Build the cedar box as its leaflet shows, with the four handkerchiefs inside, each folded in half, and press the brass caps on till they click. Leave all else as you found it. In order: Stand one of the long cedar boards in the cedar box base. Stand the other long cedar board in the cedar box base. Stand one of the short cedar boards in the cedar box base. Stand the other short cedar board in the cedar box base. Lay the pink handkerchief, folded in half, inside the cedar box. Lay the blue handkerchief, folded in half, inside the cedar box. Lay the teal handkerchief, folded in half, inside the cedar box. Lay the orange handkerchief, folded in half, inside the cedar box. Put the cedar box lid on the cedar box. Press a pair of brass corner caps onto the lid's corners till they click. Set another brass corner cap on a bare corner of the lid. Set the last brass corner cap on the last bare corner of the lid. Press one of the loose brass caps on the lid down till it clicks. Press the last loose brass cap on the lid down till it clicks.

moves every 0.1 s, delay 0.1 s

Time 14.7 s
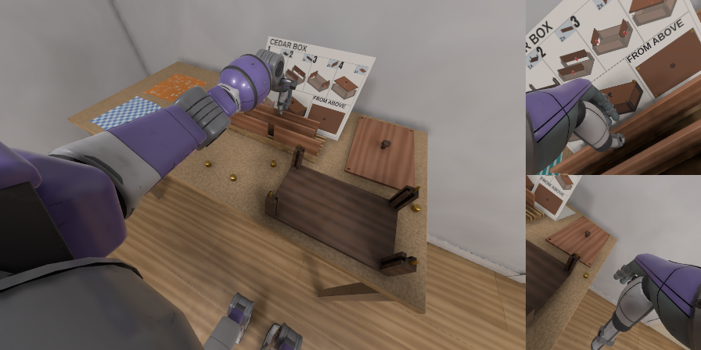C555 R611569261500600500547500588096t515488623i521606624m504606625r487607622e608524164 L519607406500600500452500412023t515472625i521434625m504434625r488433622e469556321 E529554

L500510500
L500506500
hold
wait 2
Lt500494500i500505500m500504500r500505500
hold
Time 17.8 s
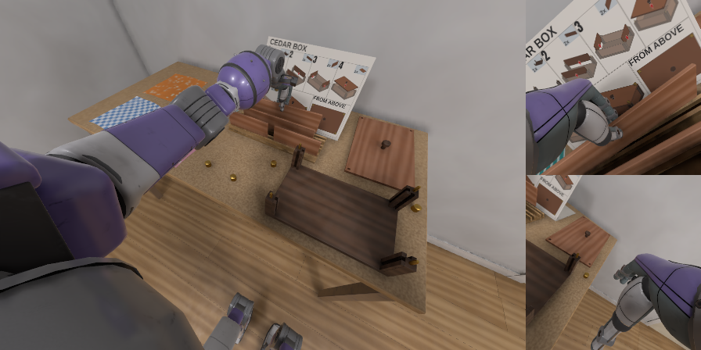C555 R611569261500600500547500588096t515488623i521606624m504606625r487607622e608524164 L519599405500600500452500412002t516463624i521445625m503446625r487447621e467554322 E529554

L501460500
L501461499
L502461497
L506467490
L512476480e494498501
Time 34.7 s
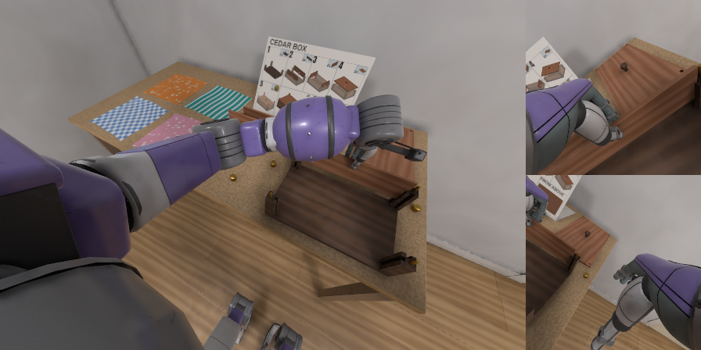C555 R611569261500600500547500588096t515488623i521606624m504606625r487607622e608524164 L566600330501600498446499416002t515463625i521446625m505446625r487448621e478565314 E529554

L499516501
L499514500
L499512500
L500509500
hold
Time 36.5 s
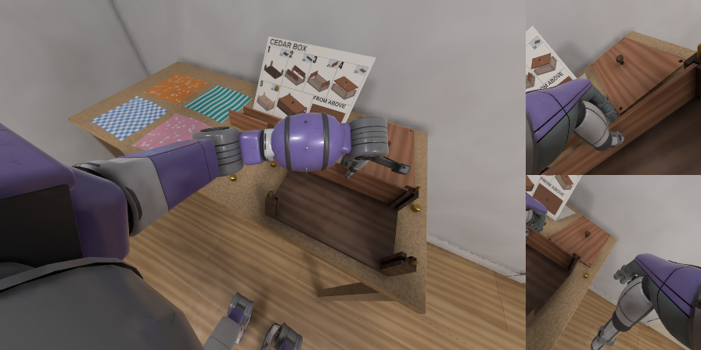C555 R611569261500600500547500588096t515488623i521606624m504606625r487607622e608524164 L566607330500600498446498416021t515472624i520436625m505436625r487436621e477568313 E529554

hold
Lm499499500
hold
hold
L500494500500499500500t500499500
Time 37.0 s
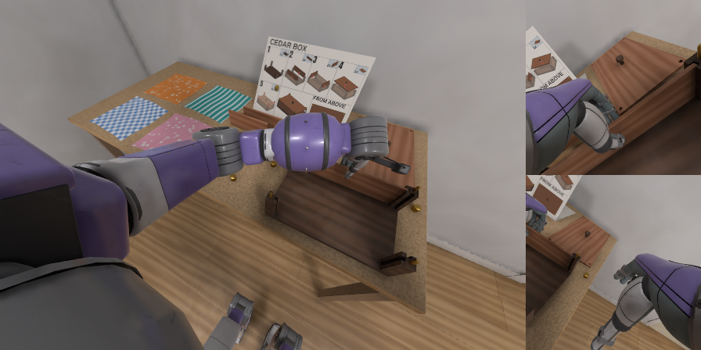C555 R611569261500600500547500588096t515488623i521606624m504606625r487607622e608524164 L566607330500600498446499416023t515473624i520434625m504434625r487434621e477568313 E529554

L500486500
L500477500501497500500
L499472501501496500500
L495467506501496500500e503483508
L489466513501496501500
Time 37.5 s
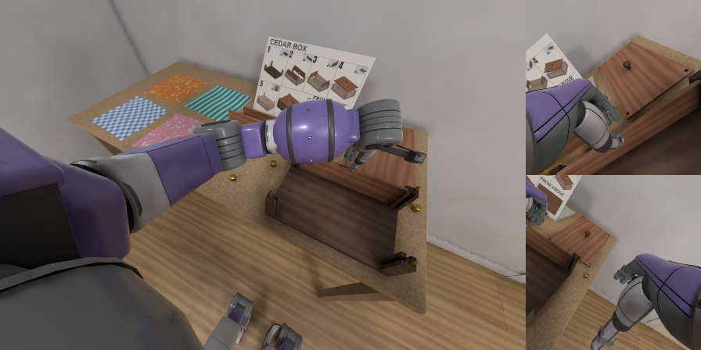C555 R611569261500600500547500588096t515488623i521606624m504606625r487607622e608524164 L565595331501600499450500413022t515472624i520434625m504434625r487434621e478564315 E529554

L481476524501497501500
L475489532
L471497536
L471499536
L471500536
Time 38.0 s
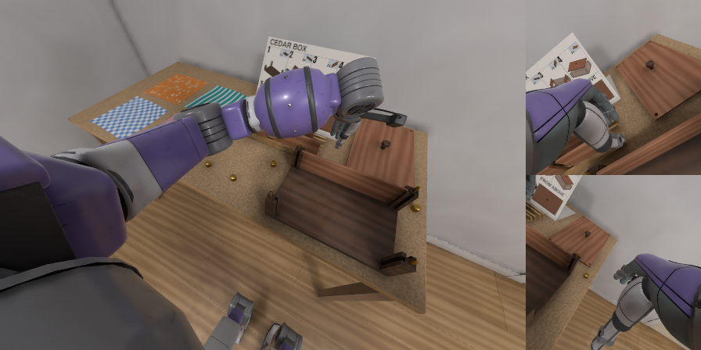C555 R611569261500600500547500588096t515488623i521606624m504606625r487607622e608524164 L552588347500600500453500412022t515472624i520434625m504434625r487434621e468560320 E529554

L471501536e473494506
L472501535e474493505
L472500535
L472500535
L471500536
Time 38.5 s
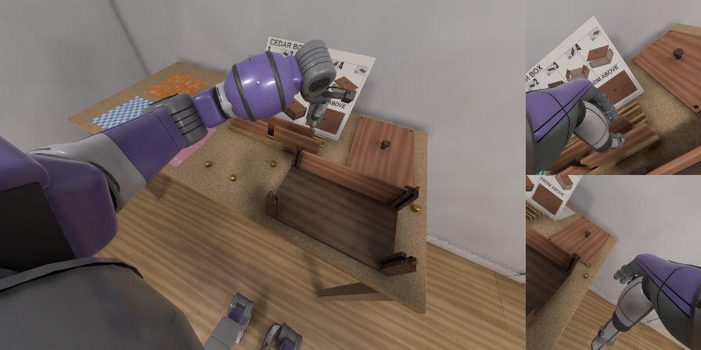C555 R611569261500600500547500588096t515488623i521606624m504606625r487607622e608524164 L537589366500600500453500412022t515472624i520434625m504434625r487434621e455557322 E529554

L471500536
L472500536
L472500535
L471500536
L472504534500501500500
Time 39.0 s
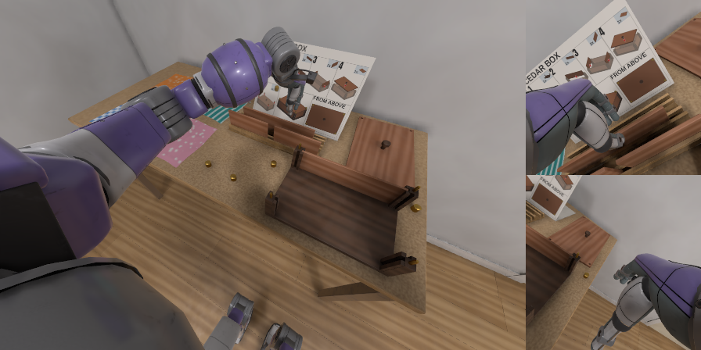C555 R611569261500600500547500588096t515488623i521606624m504606625r487607622e608524164 L520589387500600500452500412022t515472624i520434625m504434625r487434621e448554322 E529554

L474510533
L483519522e497501499
L493525510e498505498
L498523502
L500517500
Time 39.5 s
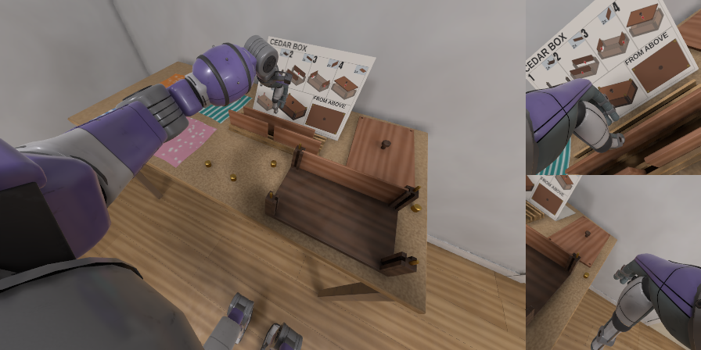C555 R611569261500600500547500588096t515488623i521606624m504606625r487607622e608524164 L514598394500600499452499412022t515472624i520434625m504434625r487434621e447555322 E529554

L500509500
hold
hold
hold
L500504500
L501509500500501500500
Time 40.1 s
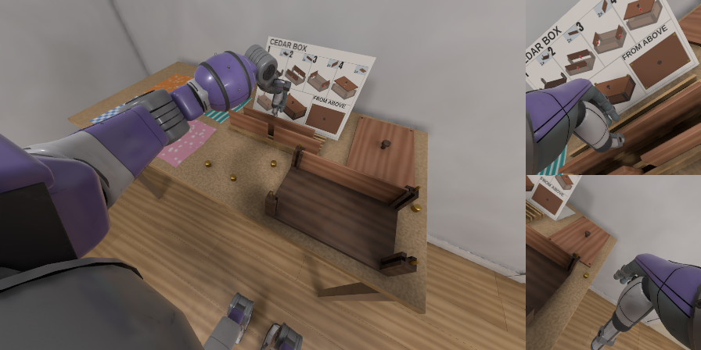C555 R611569261500600500547500588096t515488623i521606624m504606625r487607622e608524164 L514601394500600500452500412022t515472624i520434625m504434625r487434621e447556322 E529554

L501516500500502500500
L501518501500503500500
L501517500500503500500
L501512500
L500506500501501500500
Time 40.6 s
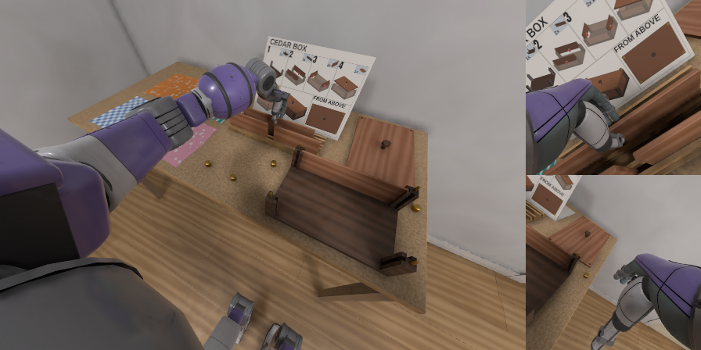C555 R611569261500600500547500588096t515488623i521606624m504606625r487607622e608524164 L514609394500600500448499414022t515472624i520434625m504434625r487434621e449559321 E529554

hold
hold
hold
Lt500496500i501505500m500504500r500505500
hold
Lt500496500i500505500m500504500r500505500
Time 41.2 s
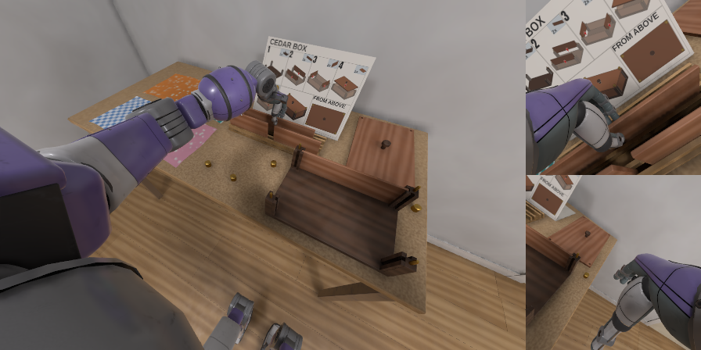C555 R611569261500600500547500588096t515488623i521606624m504606625r487607622e608524164 L514609394500600500448500415016t515469624i521438625m504437625r487437621e449559320 E529554

Lt500497500i500505500m500504500r500505500
Lt500497500i500505500m500504500r500505500
Lt500497500i500505500m500505500r500505500
Lt500496500i500506500m500505500r500505500
Lt500496500i500506500m500505500r500505500
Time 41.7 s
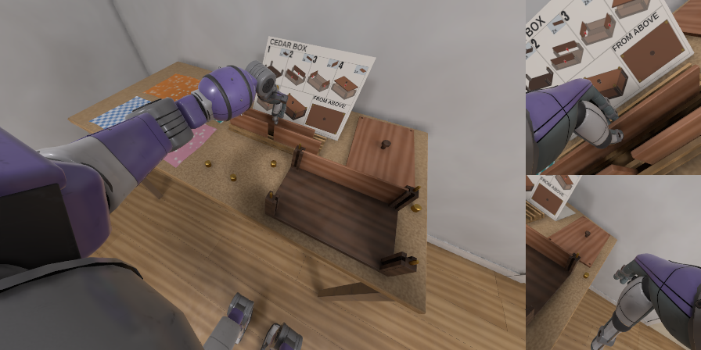C555 R611569261500600500547500588096t515488623i521606624m504606625r487607622e608524164 L514609394500600500448500415006t515465624i521444626m504444625r487445622e449559320 E529554

Lt500501500i500501499m500505500r500504500
Lt500497499i499504499m501500500r500504500
Lt501488496i499507497m501501499r500501499
Lt502480493i499511496m500502498r501502499
Lt502476491i499514494m500505497r501503499
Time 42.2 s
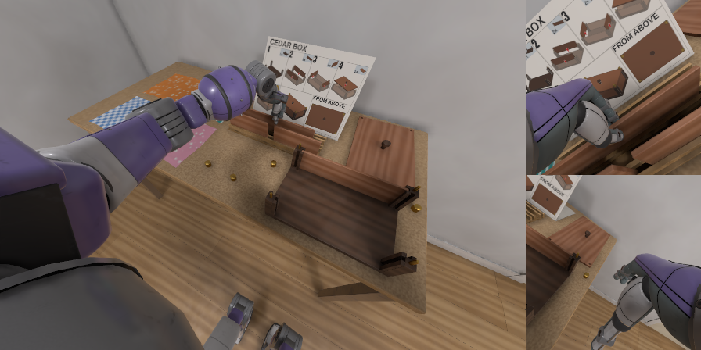C555 R611569261500600500547500588096t515488623i521606624m504606625r487607622e608524164 L514609394500600500448500415003t515465624i521447626m504446625r487448622e449559320 E529554

Lr501503499
hold
Lr500504498
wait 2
L500495500
L500489500
L500480501
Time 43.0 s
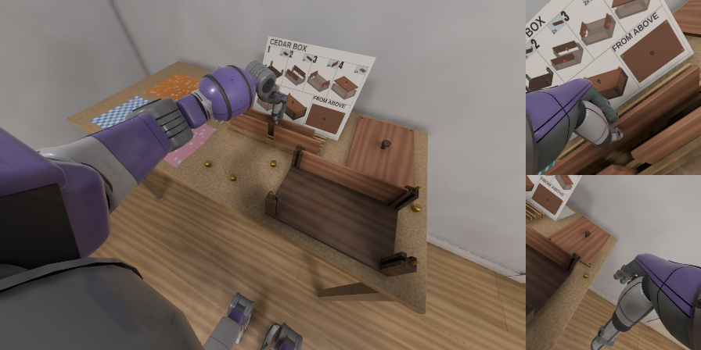C555 R611569261500600500547500588096t515488623i521606624m504606625r487607622e608524164 L514607394500600500448500415003t515464624i521447626m504447624r487448622e448559321 E529554

L500474500
L500468500
L501463500
L500461500
L500460499
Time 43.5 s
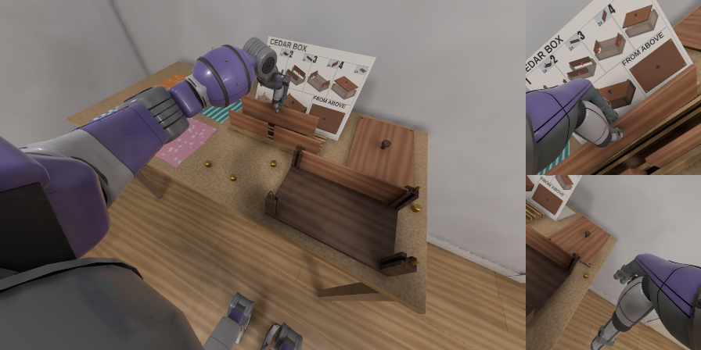C555 R611569261500600500547500588096t515488623i521606624m504606625r487607622e608524164 L514592394500600501448500415002t516464624i521446626m504447624r487449621e447552323 E529554

L500462497499500500500e499481505
L502463493
L505473482
L508485471
L509493465
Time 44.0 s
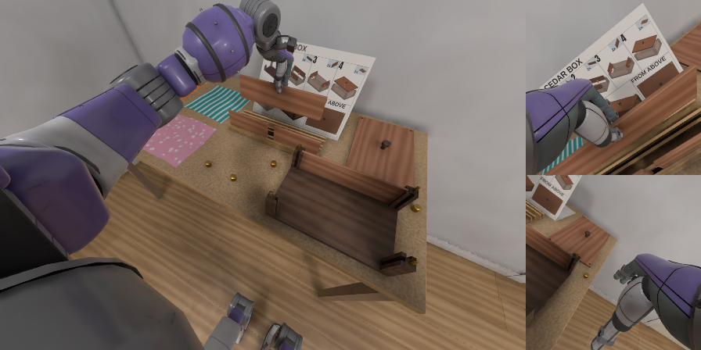C555 R611569261500600500547500588096t515488623i521606624m504606625r487607622e608524164 L516575387500600500448500415002t516464624i521446626m504447624r487449621e445547324 E529554

L509498463499500499500
L509500463
L509500463
L511500462
L510501462499501500500
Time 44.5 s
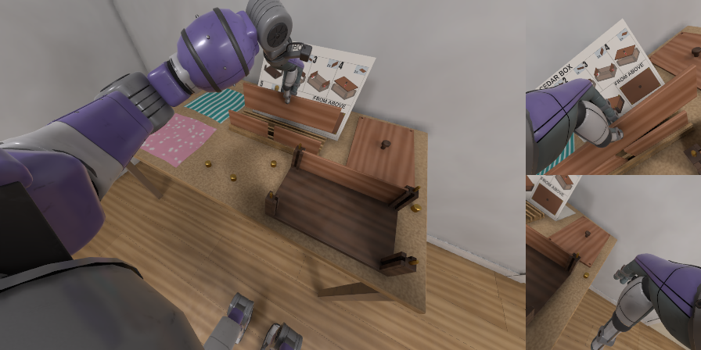C555 R611569261500600500547500588096t515488623i521606624m504606625r487607622e608524164 L521574369501600500448500415002t516464624i521446626m504447624r487449621e441550322 E529554

L510500462t500478492m500503499r501503499e498502499
L510500462
L510500463
L510500463499500499500
L509500462
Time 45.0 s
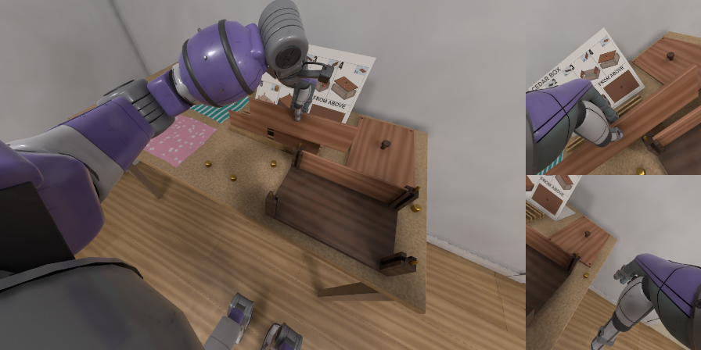C555 R611569261500600500547500588096t515488623i521606624m504606625r487607622e608524164 L526574349501600500447500415002t515464624i521446626m504446625r487448622e442552322 E529554

L509500462
L510500462
L511500462
L510500462
L510500462499501500500e519501501
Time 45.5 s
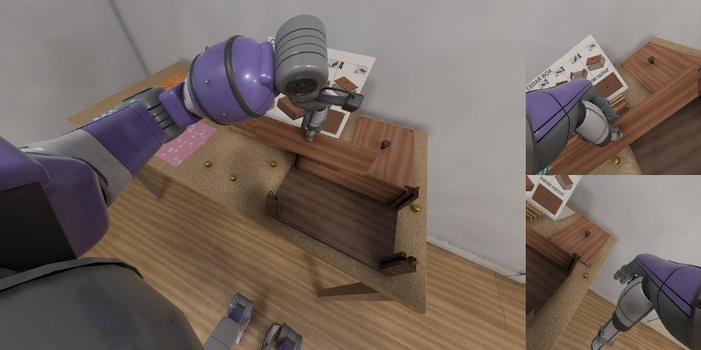C555 R611569261500600500547500588096t515488623i521606624m504606625r487607622e608524164 L531574329502600499447500415002t515464624i521446626m504446625r487448622e450556322 E529554

L510499462e518492504
L509499463r501505498e519485506
L509500463499500500500e521482506
L510500462e524480505
L510499462e527478504
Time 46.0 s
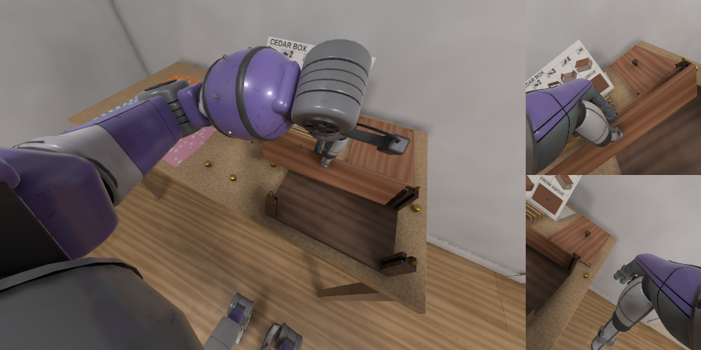C555 R611569261500600500547500588096t515488623i521606624m504606625r487607622e608524164 L537574309503600498447500415002t515464625i521446626m504447625r487449622e461548324 E529554

L510500462500500499500e530477501
L510501462e533478499
L510502464e532478498
L507509473499500500500e524484497
L504515483e514489497
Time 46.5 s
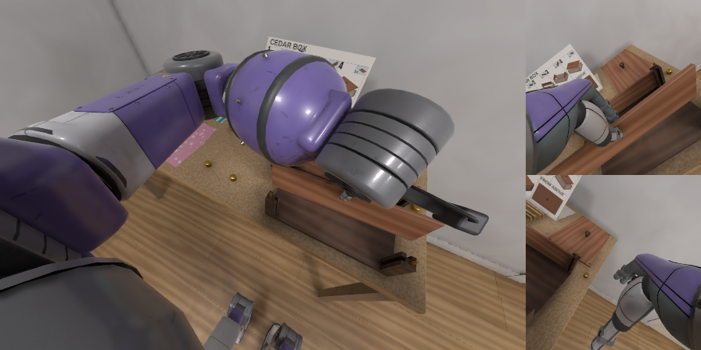C555 R611569261500600500547500588096t515488623i521606624m504606625r487607622e608524164 L542575289504600499447501415002t515464625i521446626m504447625r487449622e477537324 E529554

L501517492e506494499
L500513498e501496500
L500508500
hold
hold
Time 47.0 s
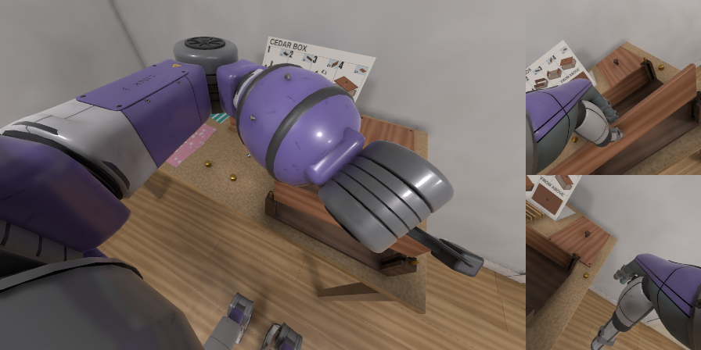C555 R611569261500600500547500588096t515488623i521606624m504606625r487607622e608524164 L543582286504600498447500415002t515464625i521446626m504447625r487449622e478536323 E529554

hold
L501502500500502500500e499496501
L501506500501503500500e499493501
L501507501501502500500e499493501
L500506500e500494500
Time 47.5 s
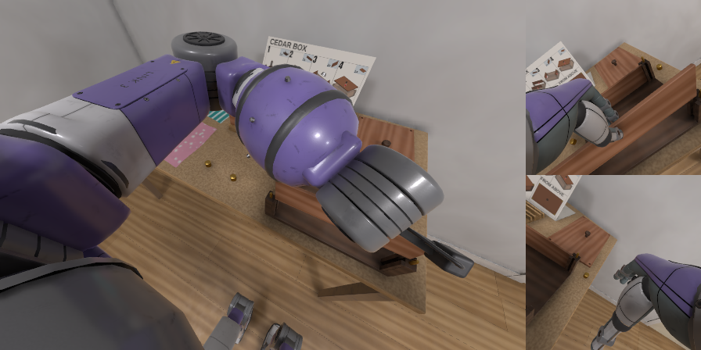C555 R611569261500600500547500588096t515488623i521606624m504606625r487607622e608524164 L543584286504600499444501417002t515464625i521446626m504447625r487449622e478534324 E529554

L500504500
hold
L500500500
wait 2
L500501500500500501500
L500502500501500502500
L501503500501500502500
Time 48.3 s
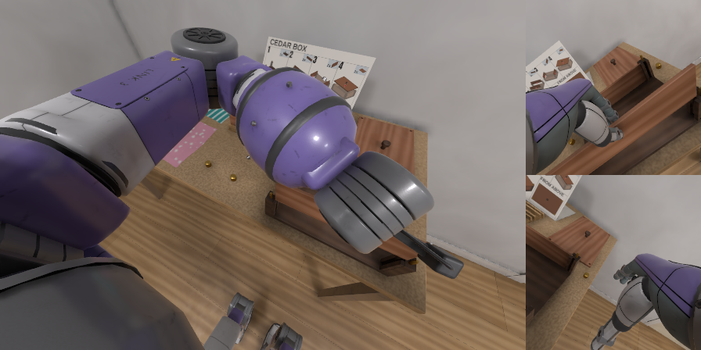C555 R611569261500600500547500588096t515488623i521606624m504606625r487607622e608524164 L543586286502600499444500417002t515464625i521446626m504447625r487449622e479533323 E529554

L501504500501500502500
L501504499
L501503499
L500502500
hold
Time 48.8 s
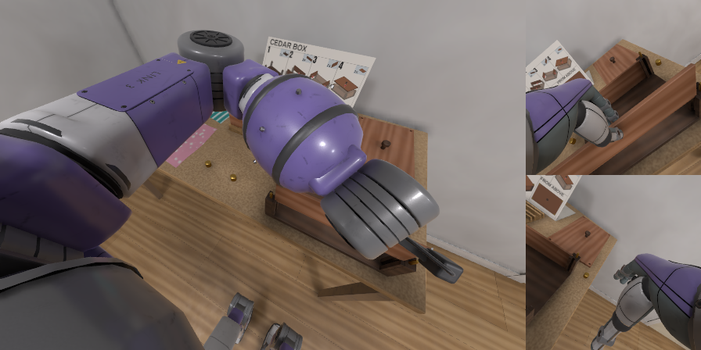C555 R611569261500600500547500588096t515488623i521606624m504606625r487607622e608524164 L543587286500600500444500417002t515464625i521446626m504447625r487449622e480534323 E529554

hold
hold
L500503500
L500508500
L500513500
L500516500
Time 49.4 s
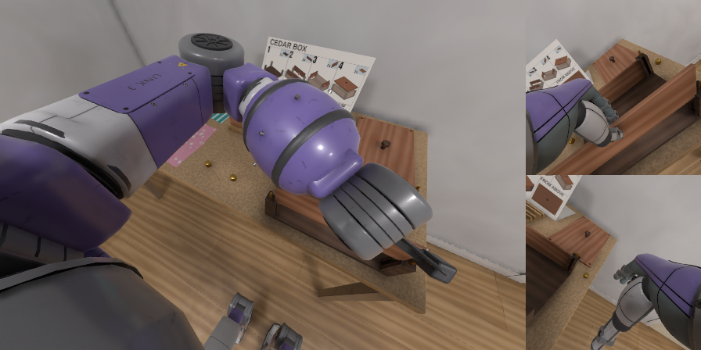C555 R611569261500600500547500588096t515488623i521606624m504606625r487607622e608524164 L543591286500600500444500417002t515464625i521446626m504447625r487449622e480536323 E529554

L500518500
L500518500e501508499
L500518500e501506499
L500518500
L500518500
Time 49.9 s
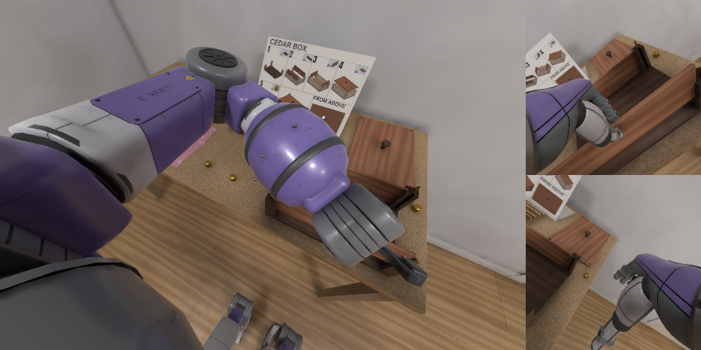C555 R611569261500600500547500588096t515488623i521606624m504606625r487607622e608524164 L543599286500600500444500417002t515464625i521446626m504447625r487449622e480541322 E529554

L500518500
L500514500
L500510499
L500505500
hold
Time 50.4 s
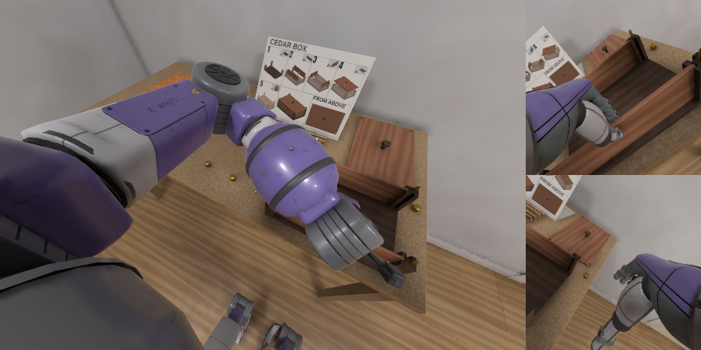C555 R611569261500600500547500588096t515488623i521606624m504606625r487607622e608524164 L543607286500600500444500417002t515464625i521446626m504447625r487449622e480545321 E529554

Lt499478491i499513495
hold
L500501500t499483494i499510496m501502499r501504498
Lt500495499i499504499m500501500r500501499
Lt500501500i499500500m500499500r500499500
Lt500501500i500499500r500499500
Lt500501500i500498500m500498500r500498500
Lt500502500i500497500m500497500r500497500
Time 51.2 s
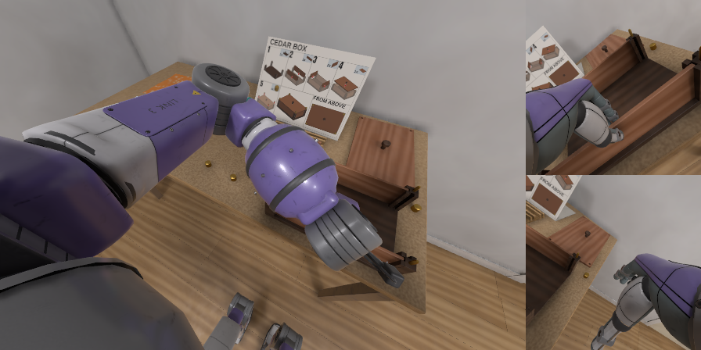C555 R611569261500600500547500588096t515488623i521606624m504606625r487607622e608524164 L543607286500600500444500417007t515467625i521444626m504445625r487447622e480545321 E529554

Lt500505499i500493499m500494500r500493500
Lt500508499i500488499m500490500r500488500
Lt500504499i500492499r500489500
Lt500502500
Lr500498500
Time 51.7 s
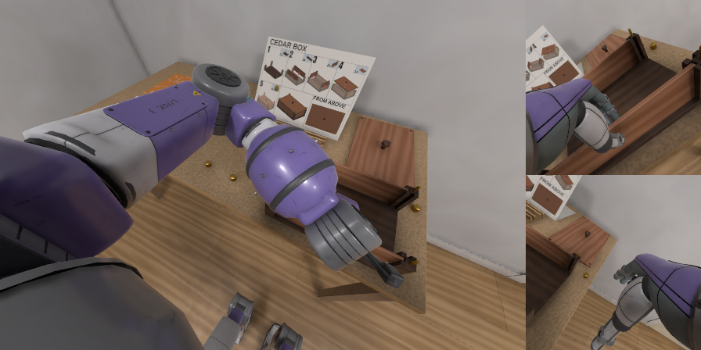C555 R611569261500600500547500588096t515488623i521606624m504606625r487607622e608524164 L543607286500600500444500417023t515473624i521434625m504435625r487435622e480545321 E529554

hold
Lt500499500
hold
hold
hold
L500494500
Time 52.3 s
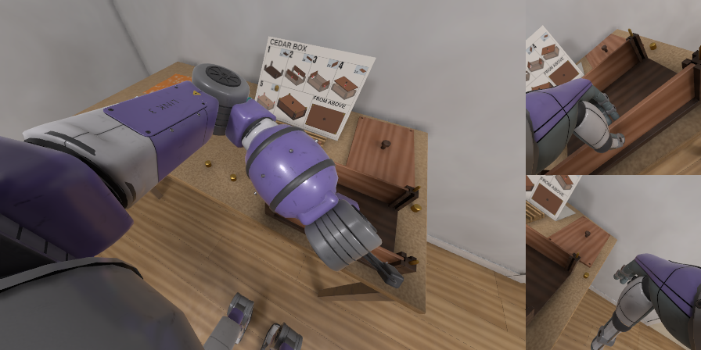C555 R611569261500600500547500588096t515488623i521606624m504606625r487607622e608524164 L543607286500600500444500417023t515472624i521434625m504434625r487434622e480545321 E529554

L500487500
L500479500500499500500e502487502
L499473501e502482502
L499467505500499501500
L498464513500498501500
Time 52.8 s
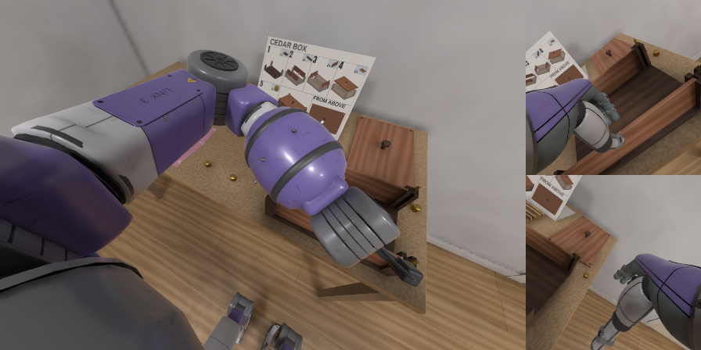C555 R611569261500600500547500588096t515488623i521606624m504606625r487607622e608524164 L543593288500600500446500416023t515472624i521434625m504434625r487434622e480538323 E529554

L496472525
L495484536
L494494542e464489508
L494498543e465492506
L494500543e468495504
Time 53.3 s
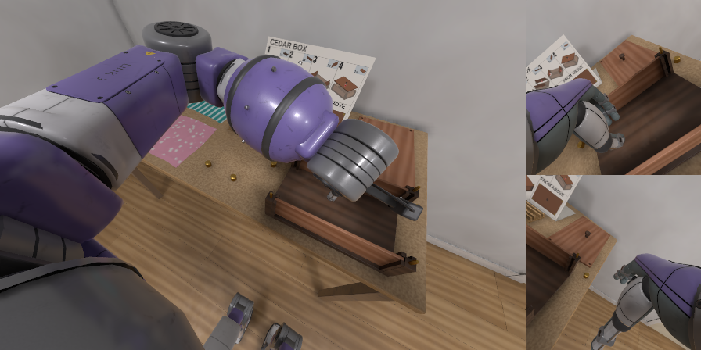C555 R611569261500600500547500588096t515488623i521606624m504606625r487607622e608524164 L540587305500600500447499415023t515472624i521434625m504434625r487434622e464531327 E529554

L494500543e471497502
L494499544e473497501
L494500543e476498500
L493501543500499500500e480499499
L494500543e483499499
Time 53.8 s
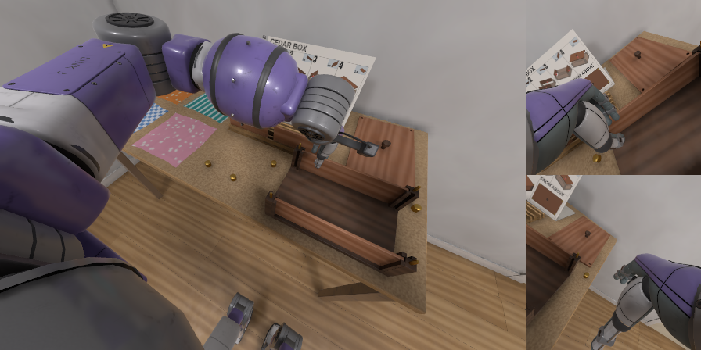C555 R611569261500600500547500588096t515488623i521606624m504606625r487607622e608524164 L537587328499600499447499415023t515472624i521434625m504434625r487434622e451530327 E529554

L494500543e486499499
L494500543e488499499
L494499543e491499499
L494500544e494500499
L494500543e496500499
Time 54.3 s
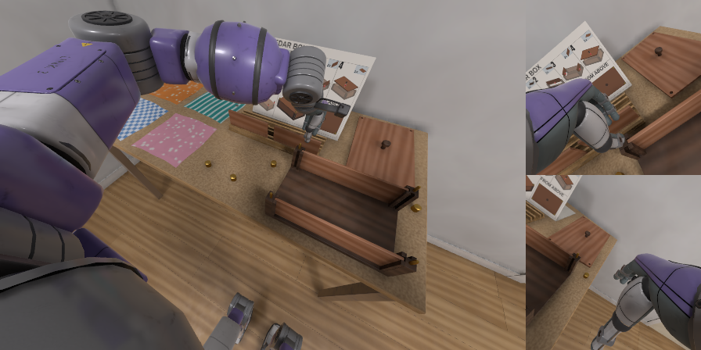C555 R611569261500600500547500588096t515488623i521606624m504606625r487607622e608524164 L534587351499600499447499415023t515472624i521434625m504434625r487434622e445529326 E529554

L494502543e499501500
L495509539e501505500
L495515536501499500500e504508500
L497521522e505510500
L498527510
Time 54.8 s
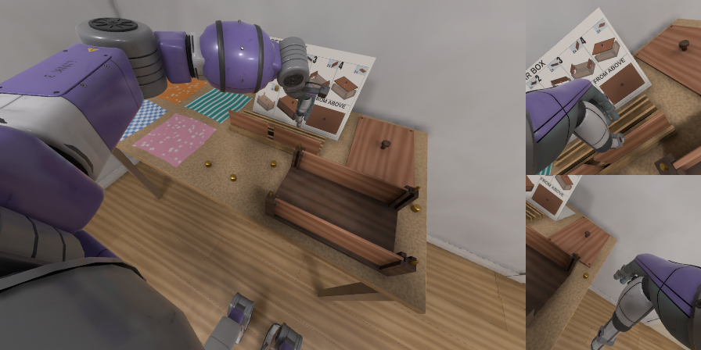C555 R611569261500600500547500588096t515488623i521606624m504606625r487607622e608524164 L531593371499600500448499415023t515472624i521434625m504434625r487434622e447532326 E529554

L500523502
L501516500
L500509499
L500503500
L500500500
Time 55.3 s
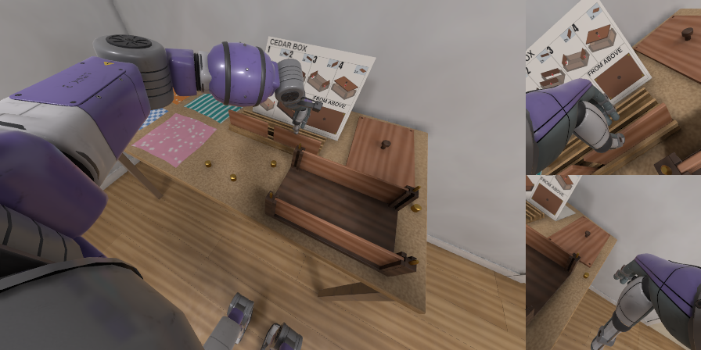C555 R611569261500600500547500588096t515488623i521606624m504606625r487607622e608524164 L531600371499600500448500415023t515472624i521434625m504434625r487434622e448536326 E529554

hold
L500500500
L500504500
L500510500
L500516500
L500518500500501500500
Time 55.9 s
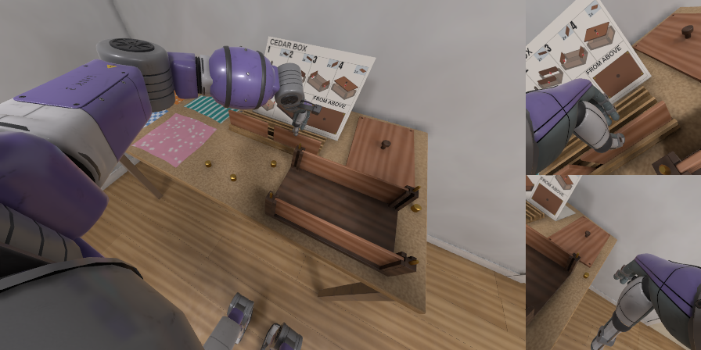C555 R611569261500600500547500588096t515488623i521606624m504606625r487607622e608524164 L531604371500600500448500415023t515472624i521434625m504434625r487434622e448538326 E529554

L500517500
L500513500
hold
L500502499
hold
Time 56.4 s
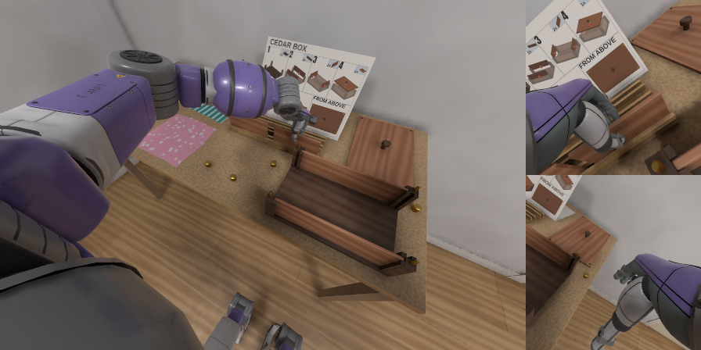C555 R611569261500600500547500588096t515488623i521606624m504606625r487607622e608524164 L531609371499600500447500415023t515472624i521434625m504434625r487434622e449541326 E529554

hold
Lt500498500i500502500m500502500r500503500
Lt500496500i500504500m500504500r500505500
Li500504500m500504500r500505500
Lt500497500i500504500m500505500r500505500
Lt499497500i500504500m500505500r500505500
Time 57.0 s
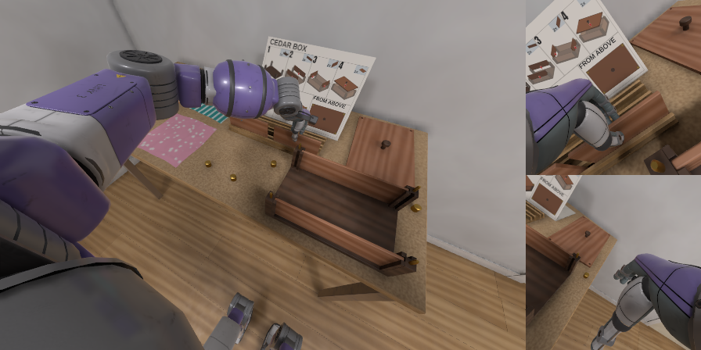C555 R611569261500600500547500588096t515488623i521606624m504606625r487607622e608524164 L531609371499600500447500415013t516468624i521439625m504440625r487440622e449541326 E529554

Lt499497500i500505500m500505500r500505500
Lt500497500i500505500m500505500r500505500
Lt500496500i500505500m500505500r500506500
Lt500496500i500505500m500505500
Lt500501500m500499500
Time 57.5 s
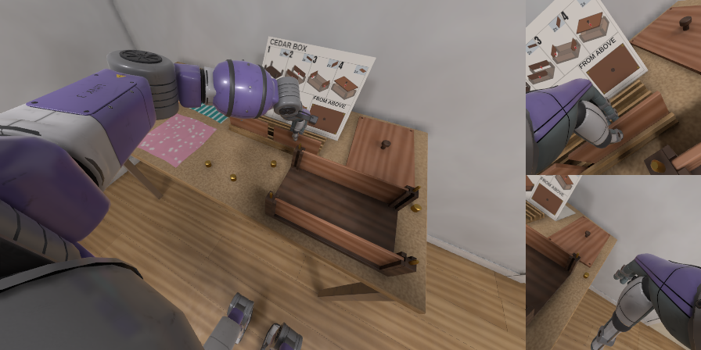C555 R611569261500600500547500588096t515488623i521606624m504606625r487607622e608524164 L531609371499600500447500415005t515466625i521445626m504446626r487447622e449541326 E529554

Lt501492497i499504498m500501498
L500501500t502483494i499507497m500503498r501503499
Lt502477491i499510495m501506497r501503498
Lt502479492r501504498
Lt502479492i499511495
Lr500503499
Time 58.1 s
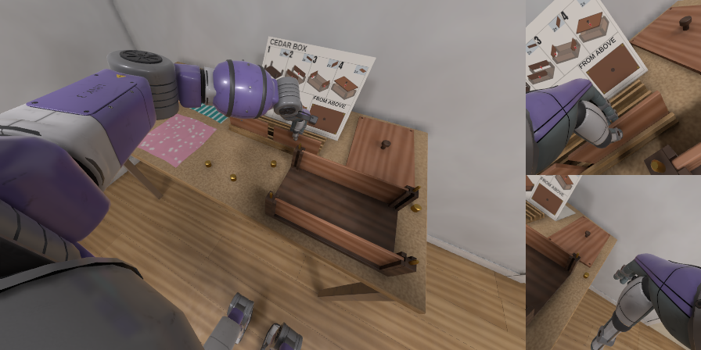C555 R611569261500600500547500588096t515488623i521606624m504606625r487607622e608524164 L531609371499600500447500415003t515464624i520446625m505446624r487448622e449541326 E529554

hold
L500499500
L500495500
L500488500e499491501
L500481500e499487502
L500475501
L500469500
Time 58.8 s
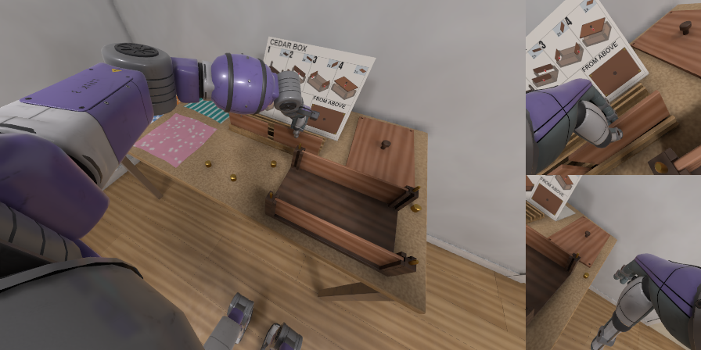C555 R611569261500600500547500588096t515488623i521606624m504606625r487607622e608524164 L531602371499600500447500415002t516463624i520445625m505446624r487448622e448537326 E529554

L500462500
L500461500
L501461500
L502461498e499480500
L503463495500501500500e500480500
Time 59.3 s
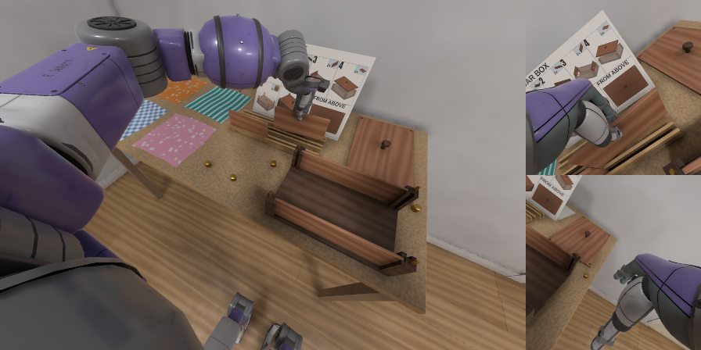C555 R611569261500600500547500588096t515488623i521606624m504606625r487607622e608524164 L531581371500600500447500415002t516463624i520445625m505446624r487449622e446527326 E529554

L507473489499505500500e499487499
L512484484499510500500e500493499
L517492477499514500500t500481493r501503499
L520499472499516500500
L522500469499517500500
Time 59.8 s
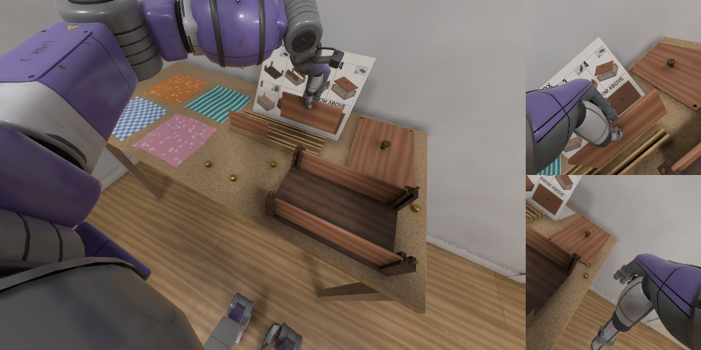C555 R611569261500600500547500588096t515488623i521606624m504606625r487607622e608524164 L538574361500600499432499427002t516463624i520445625m505446624r488449622e448524327 E529554

L522500469500517499500
L522500469500517499500
L522500470499517500500e513499501
L522500469499517500500e515499501
L521500469499517500500e514500500
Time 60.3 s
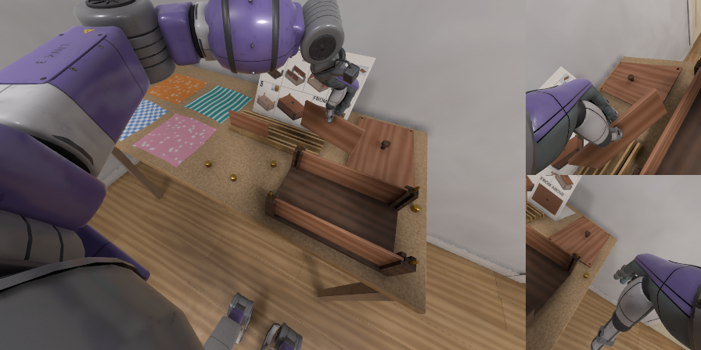C555 R611569261500600500547500588096t515488623i521606624m504606625r487607622e608524164 L549573346500600499414499449002t516463624i520445625m505446624r488449622e454524327 E529554

L522500469499517499500e517502500
L522500470499517500500e518502499
L522502469499517500500e519503499
L523499469499517499500
L521501470499516500500
